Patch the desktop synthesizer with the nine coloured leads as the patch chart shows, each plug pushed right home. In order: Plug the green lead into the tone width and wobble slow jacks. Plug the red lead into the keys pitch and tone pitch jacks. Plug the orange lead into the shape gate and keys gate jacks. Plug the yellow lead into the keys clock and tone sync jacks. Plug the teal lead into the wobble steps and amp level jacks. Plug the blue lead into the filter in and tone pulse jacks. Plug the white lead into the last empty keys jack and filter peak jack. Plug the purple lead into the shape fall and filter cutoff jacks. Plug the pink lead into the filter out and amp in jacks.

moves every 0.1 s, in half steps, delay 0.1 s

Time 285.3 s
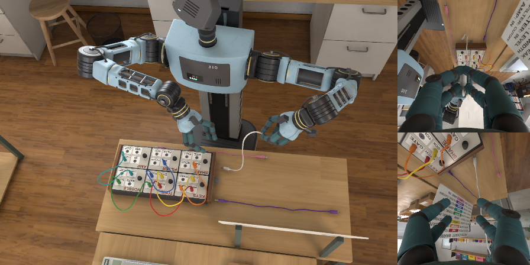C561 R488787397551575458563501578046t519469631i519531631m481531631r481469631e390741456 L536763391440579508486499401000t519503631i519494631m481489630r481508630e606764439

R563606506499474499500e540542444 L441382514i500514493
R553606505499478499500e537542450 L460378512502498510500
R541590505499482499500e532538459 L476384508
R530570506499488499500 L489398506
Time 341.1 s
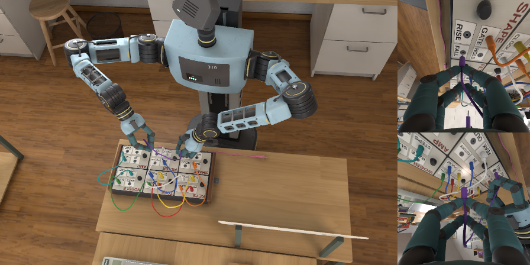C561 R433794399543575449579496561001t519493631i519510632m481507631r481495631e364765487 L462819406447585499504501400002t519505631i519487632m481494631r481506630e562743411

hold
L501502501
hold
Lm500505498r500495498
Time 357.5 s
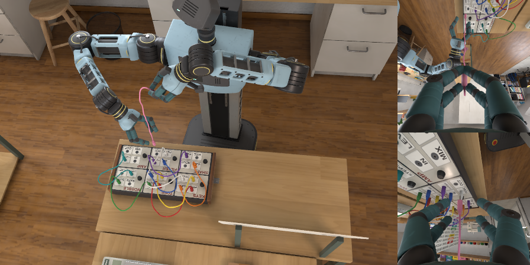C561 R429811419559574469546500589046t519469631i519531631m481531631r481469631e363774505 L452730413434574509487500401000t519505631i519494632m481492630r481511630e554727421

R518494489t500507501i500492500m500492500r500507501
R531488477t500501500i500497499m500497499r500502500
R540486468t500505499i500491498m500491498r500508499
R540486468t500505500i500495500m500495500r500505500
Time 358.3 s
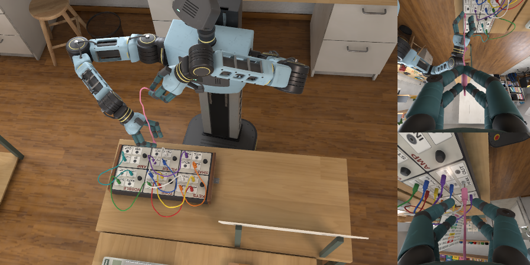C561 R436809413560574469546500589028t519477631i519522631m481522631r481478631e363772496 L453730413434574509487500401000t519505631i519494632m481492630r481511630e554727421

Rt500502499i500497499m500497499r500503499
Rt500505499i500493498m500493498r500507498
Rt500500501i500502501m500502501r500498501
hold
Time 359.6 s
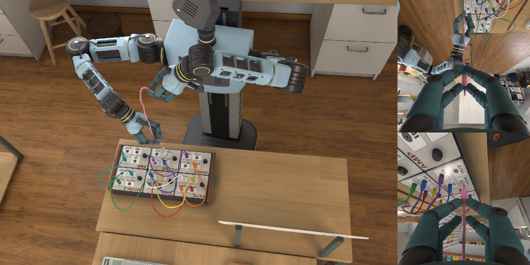C561 R437809414559574469546500589004t519491631i519511631m481510631r481490631e363772495 L452730413434574509487500401000t519505631i519494632m481492630r481511631e554727421

Rt500499500m500496500r500504500
Rm500496500r500504500
Rt500504499i500495499m500498499r500503499
Rt500508497i500490496m500493496r500507496
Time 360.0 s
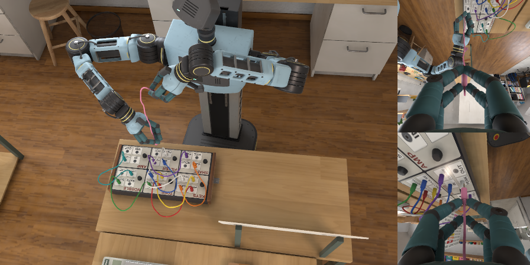C561 R437809414559574469546500589006t518490631i519512631m481507631r481493631e363772495 L452730413434574509487500401000t519505631i519494632m481492630r481511630e554727421

Rt500510496i500485494m500489494r500512494
Rt500509496m500489494
hold
hold
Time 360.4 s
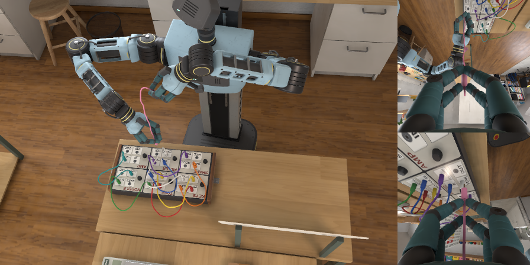C561 R437809414559574469546500589001t518493631i519510631m481506630r481494630e363772495 L452730413434574509487500401000t519505631i519494632m481492630r481511630e554727421

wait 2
R482490502 L521504498
R461478505 L541512494
R442452504 L559528489
R435426503 L565542488
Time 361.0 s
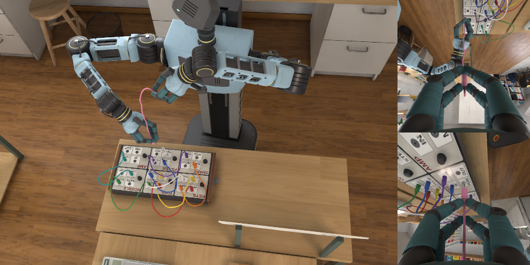C561 R431806414559574469546500589001t518493631i519510631m481506630r481494630e363772498 L457732412434574509487500401000t519505631i519494632m481492630r481511630e559729421

R438398503 L560560487
R446382503501498501500 L549570488
R455370502e504468484 L535578491
R463364502 L525580493i500516492
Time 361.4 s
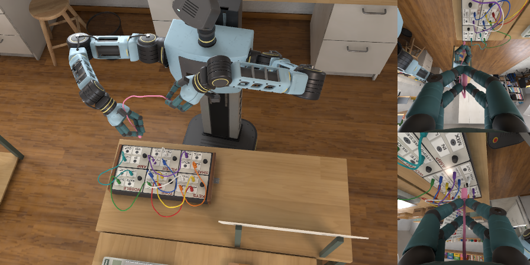C561 R422791414559575469546500589001t518493631i519510631m481506630r481494630e363771500 L465741410433574509487500401000t519505631i519494632m481492630r481511630e567734419

R472360501500500503500 L515584495e534528496
R480358501 L508584497
R487358499500500503500 L499584499
R490358499 L493584499
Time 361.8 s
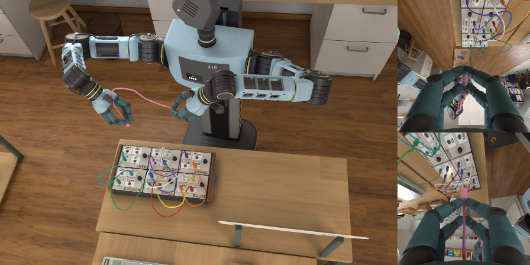C561 R417769414558575470546500589001t518493631i519510631m481506630r481494630e363765496 L467755409433574509487500401000t519505631i519494632m481492630r481511630e574739418

R496358499501500501500e524434444 L484584499
R501356499501500501500e531428442 L477584501
R510356498e540422441 L466584502499498499500
R514356497e548418441 L456584503
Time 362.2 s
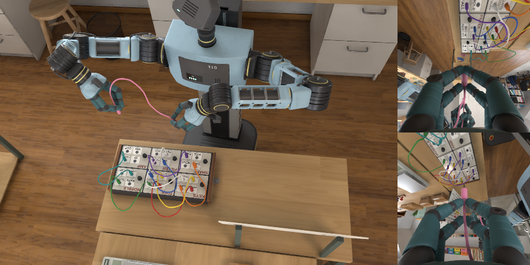C561 R416746414558576471546499589001t518493631i519510631m481506630r481494630e367755487 L463769409434574509487500401000t519505631i519494632m481492630r481511630e574743416

R521360495500500503500e559414441 L441584506
R528364493e571412440 L425580508
R538384491e573420450 L413568510
R541408491 L408552509
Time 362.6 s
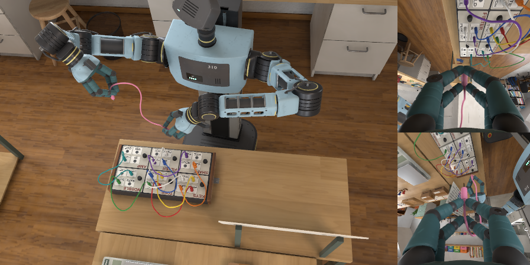C561 R418723412557577471545499589001t518493631i519510631m481506630r481494630e375741478 L453783409434575509487500401000t519505631i519494632m481492630r481511630e567744412

R539440492 L417534508
R531464496 L432518506
R521484498500500500500 L458508505
R513492501 L479500502
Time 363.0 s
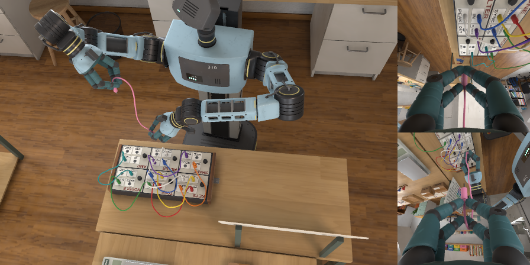C561 R424714411557577471546500589001t518493631i519510631m481506630r481494630e385732472 L439789410434575509487500401000t519505631i519494632m481492630r481511630e552744409

hold
hold
hold
hold
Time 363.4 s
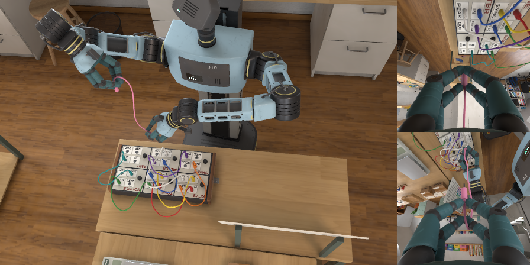C561 R425713411557577471545499589001t518493631i519510631m481506630r481494630e386732472 L438789410434575508488500401000t519505631i519494632m481492630r481511630e551743409

Lt500493496i500513493m500509496r500491496
Lt500504499i500500497m500498499r500500499
Lt500516500i500485499m500486500r500511500
Lt500520500i500480499m500482500r500515500
Lm500484501r500514501
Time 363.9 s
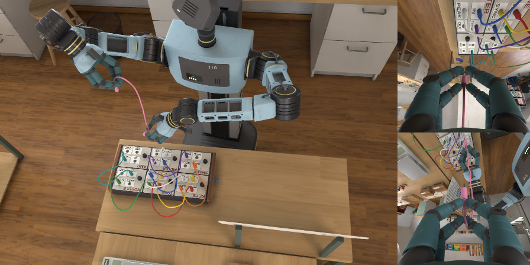C561 R424713411557577471545499589001t518493631i519510631m481506630r481494630e386732472 L438789410434575508488500401018t519518631i519484631m481482630r481518630e551743409

Lt500508500m500491501
hold
Lm500499500r500501500
L500494503
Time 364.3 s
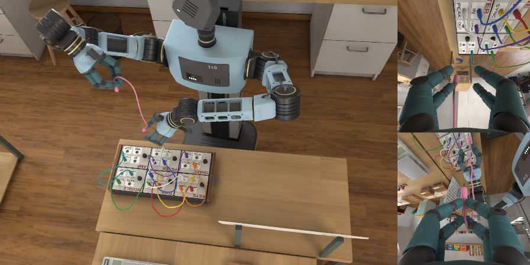C561 R424713411557577471545499589001t518493631i519510631m481506630r481494630e386732472 L438789410434575508488500401035t519526631i519475631m481474631r481526631e551743409

L494482503
L492474503500502503500
L490470505
L493474505
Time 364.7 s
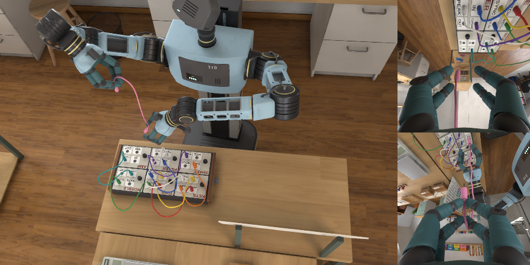C561 R424713411557577471545499589001t518493631i519510631m481506630r481494630e386732472 L437786410434574508487500401036t519526631i519474631m481474631r481526631e550743409

hold
L500492503
hold
hold
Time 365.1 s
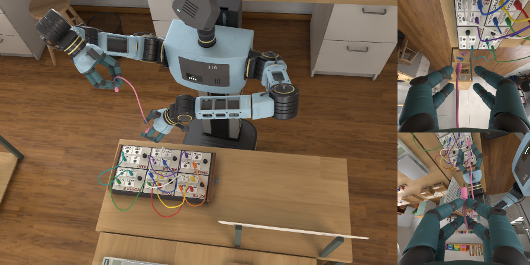C561 R424713411557577471545499589001t518493631i519510631m481506630r481494630e386732472 L436784411433574509487500401036t519526631i519474631m481474631r481526631e549742409

hold
hold
hold
hold
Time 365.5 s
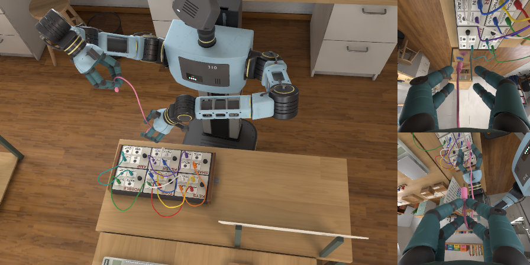C561 R424713411557577471545499589001t518493631i519510631m481506630r481494630e386732472 L436783411433574509487500401036t519526631i519474631m481474631r481526631e549742409

hold
hold
hold
hold
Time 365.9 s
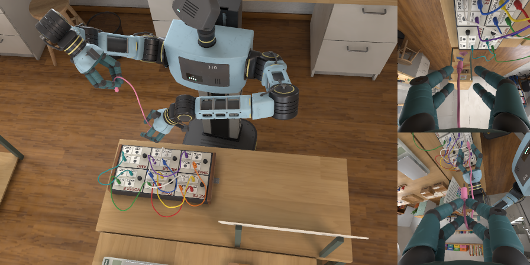C561 R424713411557577471545499589001t518493631i519510631m481506630r481494630e386732472 L436783411433574509487500401036t519526631i519474631m481474631r481526631e549742409

hold
hold
hold
hold
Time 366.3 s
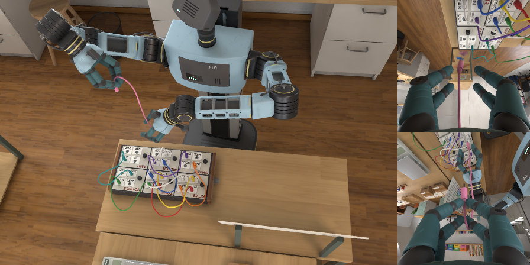C561 R424713411557577471545499589001t518493631i519510631m481506630r481494630e386732472 L436783411433574509487500401036t519526631i519474631m481474631r481526631e549742409

hold
hold
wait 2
L503500503500500508500t500495500i500504500m500505500r500495500
L503500506502500518500
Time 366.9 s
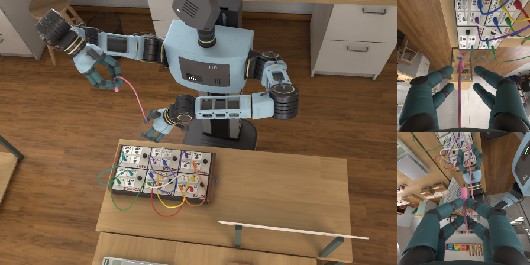C561 R424713411557577471545499589001t518493631i519510631m481506630r481494630e386732472 L436783411433574509487500401036t519526631i519474631m481474631r481526631e549742409

L505500507504500528500t500495500i500504500m500505500r500495500
L507498507506500535500t500499500
L509498508506500538500t500495499i500507498m500508498r500493498
L508500510506500538500t500498500i500502500m500502500r500498500
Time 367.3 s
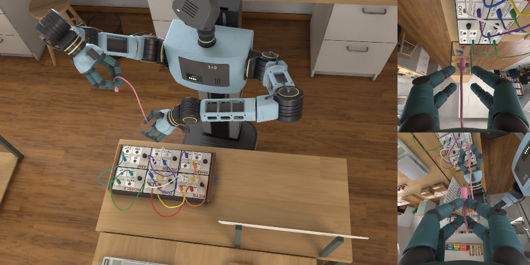C561 R424713411557577471545499589001t518493631i519510631m481506630r481494630e386732472 L436783411424565510487500401026t519521631i519478631m481479631r481521631e554746408

L506500508504500534500t500495499i500506499m500507498r500493498
L506500508503500527500t500502501i500499501m500497501r500502501
Lr500503501
L504498504500500508500i500497501m500496501
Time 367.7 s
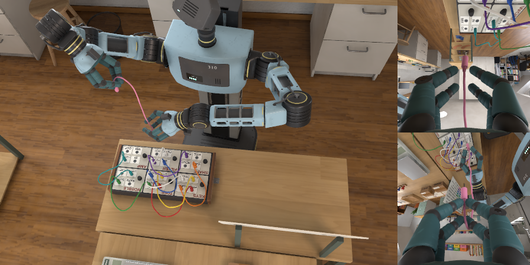C561 R425713411557577471545499589001t518493631i519510631m481506630r481494630e386732472 L437783412413547511487500401020t519518631i519482630m481483630r481517630e561751407

Lt500501500
hold
hold
L503500500t500495500i500505500m500505500r500495500
L503502497501500501500
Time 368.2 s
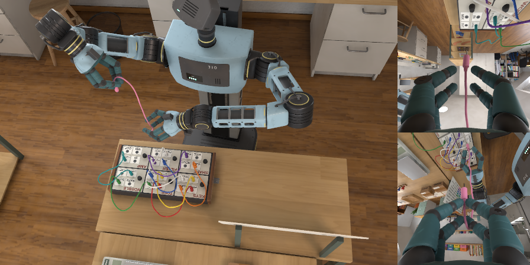C561 R425713411557577471545499589001t518493631i519510631m481506630r481494630e386732472 L437783413412545511487500401024t519520631i519480631m481480631r481520631e562752407

Lt500495500i500505500r500495500
Lt500494500i500505500m500505500r500495500
Lt500495500i500505500m500505500r500495500
Lt500495500i500505500m500505500r500495500
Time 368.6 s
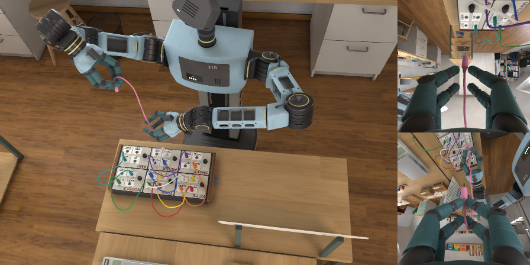C561 R425713411557577471545499589001t518493631i519510631m481506630r481494630e386732472 L437783412411545512487500401010t519513631i519486631m481486631r481514631e562753407

Lt500494500i500505500m500505500r500495500
Lt500494500i500505500m500505500r500495500
Lt500500499i500500499m500505500r500495500
Lt500501499i500500499m500505500r500495500
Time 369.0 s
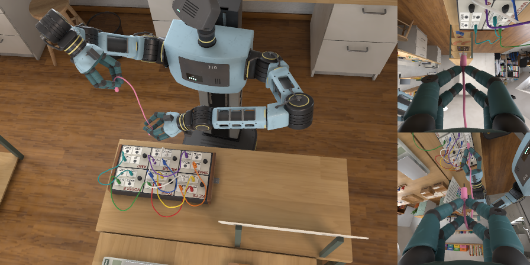C561 R425713411557577471545499589001t518493631i519510631m481506630r481494630e386732472 L437783412411545512487500401003t519508632i519489632m481491631r481509631e562753407

Lm500505500r500495500
Lm500506500r500494500
Lm500505499r500495499
Lt500496498i500506498m500507496r500493496
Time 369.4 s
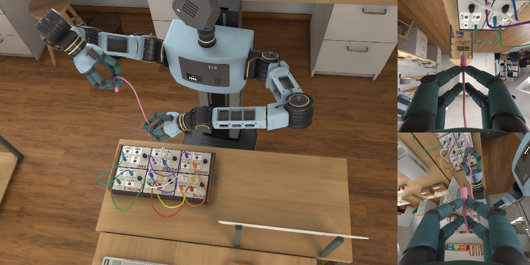C561 R425713411557577471545499589001t518493631i519510631m481506630r481494630e386732472 L437783412411545512487500401005t519510631i519488631m481493633r481506633e562753407

Lt500493497i500511496m500512493r500488493
Lt500491496i500513494m500515491r500485491
Li500513494m500515492r500485492
hold
